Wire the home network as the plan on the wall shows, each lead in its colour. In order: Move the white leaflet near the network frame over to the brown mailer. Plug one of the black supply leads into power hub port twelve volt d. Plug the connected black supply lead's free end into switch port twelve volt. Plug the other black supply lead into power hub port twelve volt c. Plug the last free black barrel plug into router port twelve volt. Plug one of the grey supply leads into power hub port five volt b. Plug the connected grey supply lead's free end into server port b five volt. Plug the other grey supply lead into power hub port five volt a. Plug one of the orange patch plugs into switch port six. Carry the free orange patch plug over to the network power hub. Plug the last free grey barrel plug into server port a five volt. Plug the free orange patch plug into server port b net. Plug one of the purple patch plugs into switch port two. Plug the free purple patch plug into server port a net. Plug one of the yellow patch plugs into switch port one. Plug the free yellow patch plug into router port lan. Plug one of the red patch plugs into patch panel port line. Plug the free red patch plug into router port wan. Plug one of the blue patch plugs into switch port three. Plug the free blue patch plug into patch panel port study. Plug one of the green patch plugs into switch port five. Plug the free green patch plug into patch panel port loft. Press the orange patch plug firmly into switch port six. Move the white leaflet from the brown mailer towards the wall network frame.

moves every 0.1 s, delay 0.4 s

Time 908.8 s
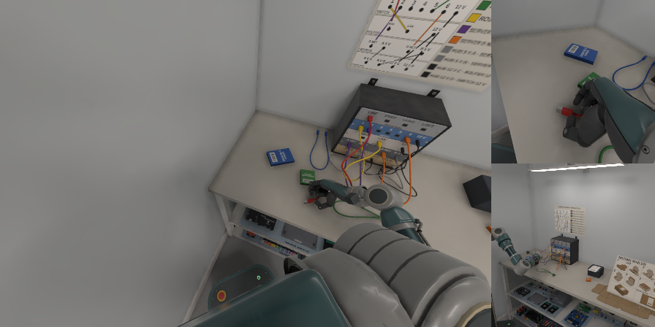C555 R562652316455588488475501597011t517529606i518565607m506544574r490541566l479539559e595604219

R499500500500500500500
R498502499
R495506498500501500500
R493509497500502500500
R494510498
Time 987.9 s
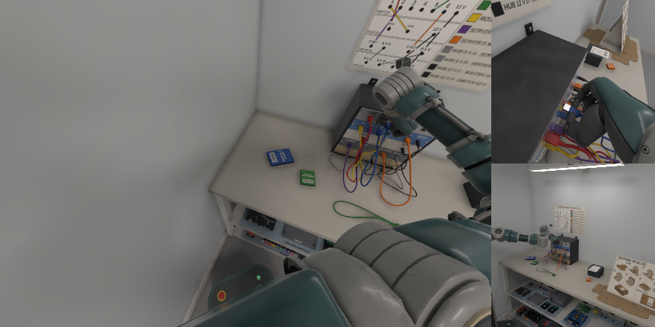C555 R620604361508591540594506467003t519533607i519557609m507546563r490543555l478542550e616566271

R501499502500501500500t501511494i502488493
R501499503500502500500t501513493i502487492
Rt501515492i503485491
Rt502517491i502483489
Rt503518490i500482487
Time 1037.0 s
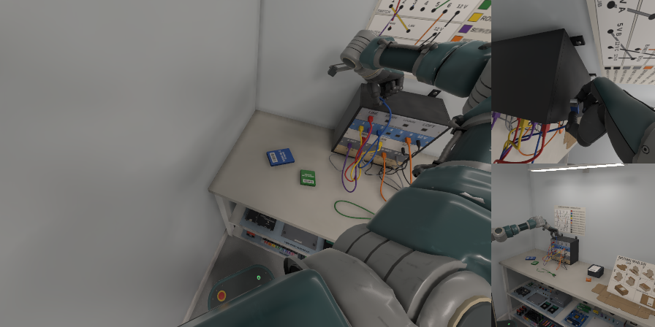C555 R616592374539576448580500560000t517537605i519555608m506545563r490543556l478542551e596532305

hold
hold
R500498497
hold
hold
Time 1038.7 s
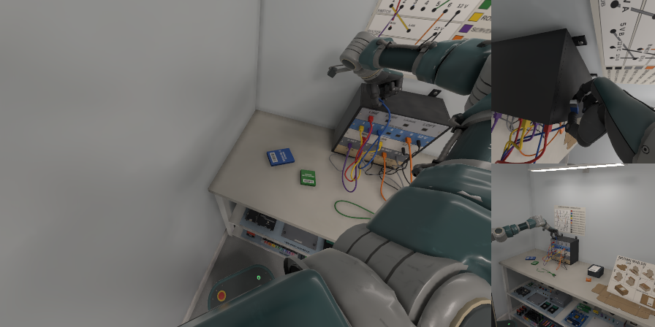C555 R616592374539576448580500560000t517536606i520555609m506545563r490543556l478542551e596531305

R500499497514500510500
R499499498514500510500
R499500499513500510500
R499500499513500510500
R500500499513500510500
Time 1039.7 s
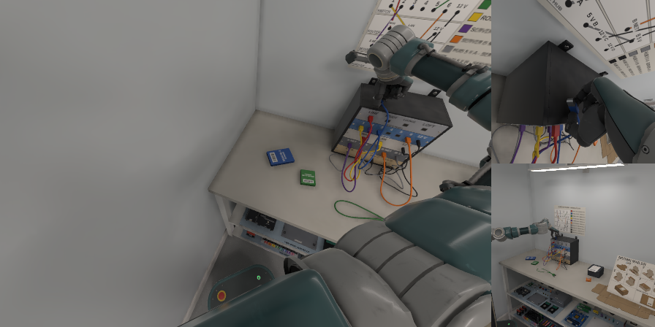C555 R615594375516596479580500560000t518536606i518556609m506545563r490543556l478542551e610544289

hold
hold
hold
hold
hold
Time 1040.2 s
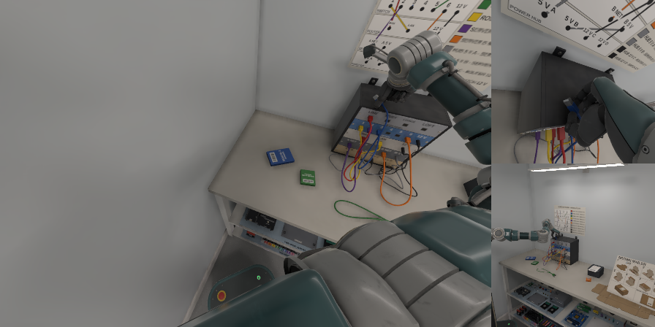C555 R614594376500600500580500560000t518536606i518556609m506545563r490543556l478542551e614559280

hold
R499500499506500503500
R499500499512500506500
R500501498515499507500e501533481
R500500498516499507500
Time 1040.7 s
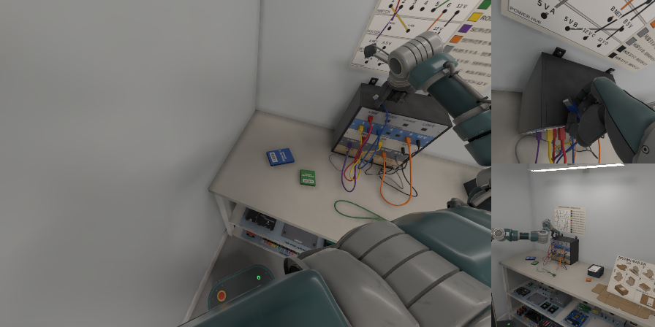C555 R614594376500600500580500560000t518536606i518556609m506545563r490543556l478542551e614559280

R500501498516499507500
R500502499516499507500
R500501499515499507500
R499500499515499507500e494527482
R499501499515498508500
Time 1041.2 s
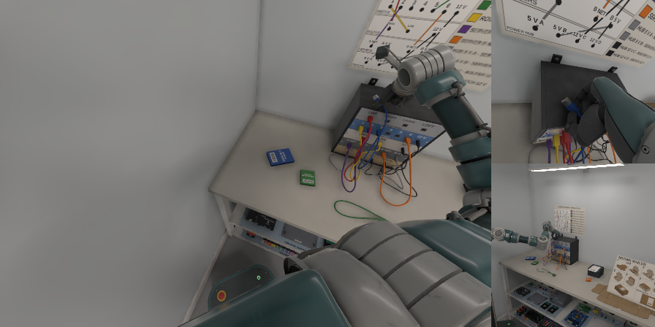C555 R613594377490597522580495560000t518536606i518556609m506545563r490543556l478542551e614571274

R500501499514498509500
R500501500513498510500
R499501500512499509500
R499501499508499506500
hold
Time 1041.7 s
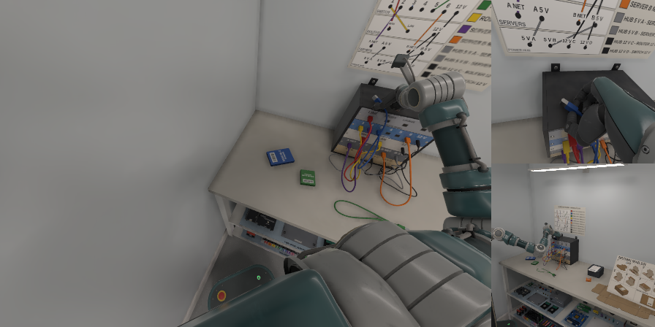C555 R613594378477586545579489560000t518535606i518556609m506545563r490543556l478542551e611586265

hold
hold
hold
R498501500t499507497i501493496
R498500500t499510495i502489493m500499501r500500501
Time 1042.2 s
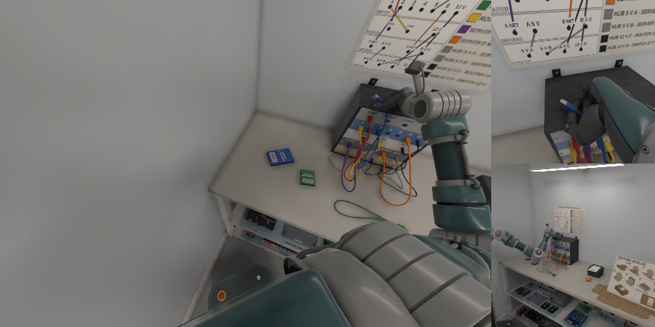C555 R613594379468576556579489560000t519535606i518556609m506545563r490543556l478542551e607595261

R498499500t500512494i503488492
R499497500
R498495499t501512494m500501500r500501499
R498492497m500501499
R497490495
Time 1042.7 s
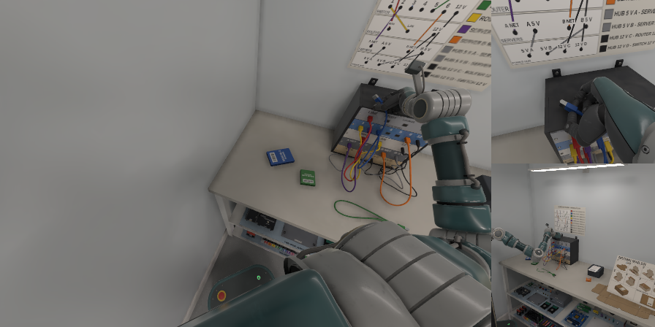C555 R613593379468576556579489560000t518536606i520555608m506545563r490543556l478542551e607595261

R497490494
R498493495
hold
R499499499
hold
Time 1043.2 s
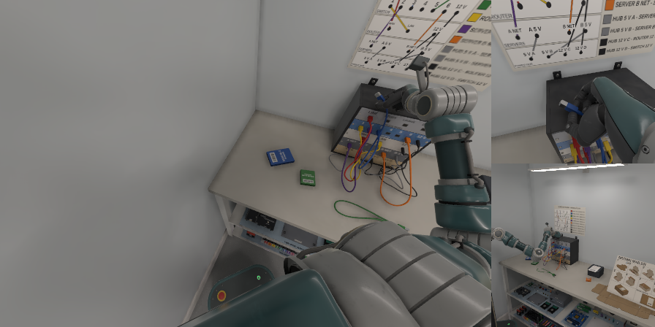C555 R612590377468576556579489560000t517536606i519555608m506545563r490543556l478542551e607594261

hold
hold
R499499500
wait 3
R498499495498501505500t502513493i503488492
R497498491496503510500t502514493i503487492e502497500
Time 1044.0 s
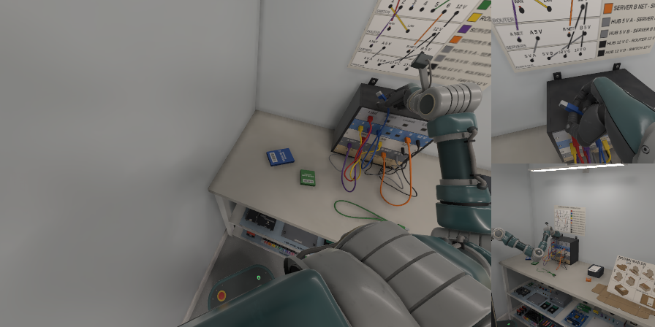C555 R612589377467576556579490560000t517536606i519555608m506545562r490543556l478542551e608594261

R497497488495505514500
R497497486494506516500t502514493
R497498485493506517500
R497498485492505518500
R497498484492505518500
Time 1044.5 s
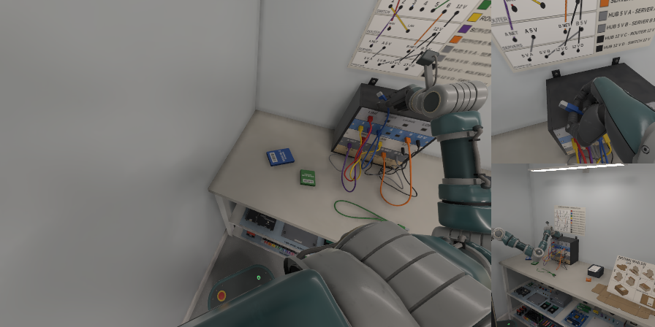C555 R611589375462575554581499558000t517536605i519555608m506545562r490543556l478542551e608594261

R497498484493506518500
R497499485493506518500
R498499485492506518500e500499501
R498500485492505517500e501499500
R498501485492505517500e499501500
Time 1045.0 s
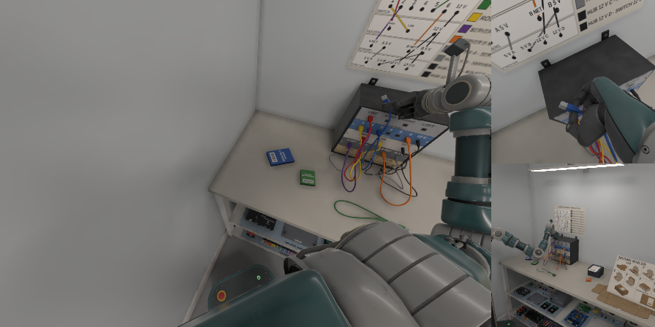C555 R609588368445567550582531548000t516537605i519555608m506545562r490543556l478542551e607594262

R498503485493505518500e497504500
R498504485493506518500
R499506485492506518500
R500506486492506518500
R500507486493505517500e502500492
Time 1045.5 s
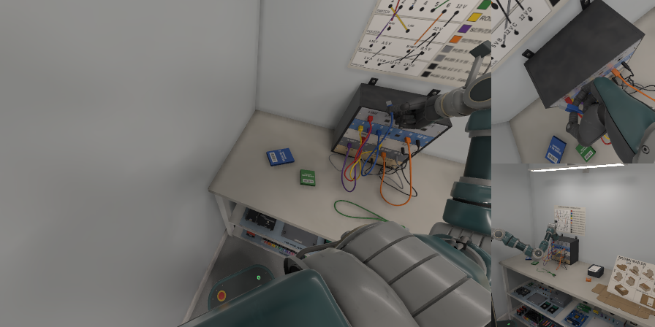C555 R608588360431554549572561533000t516537605i519555608m506545562r490543556l478542551e607595262

R500508486493505517500e504498487
R500508486493505517500e506495484
R500509486492506518500e504497486
R500510486492506518500e504496484
R500510486493506518500e502499486
